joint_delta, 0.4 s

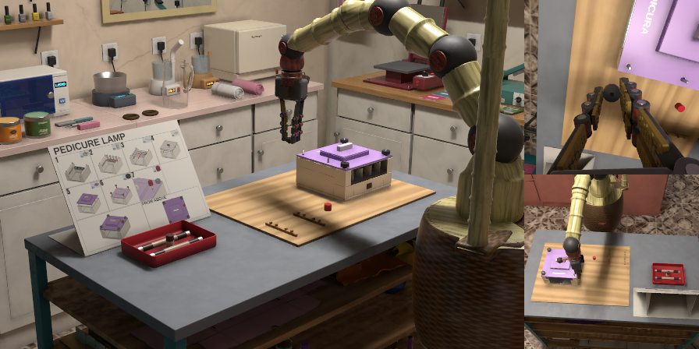R joints 12 39 18 57 0 65 -111, 771 -158 181, 1 0 -100, -99 -15 -1, 25. Torso joints 264. Base. Camera -692 1731 844, 61 -73 -31, -77 -64 0

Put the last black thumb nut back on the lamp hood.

R521451525556494472151494
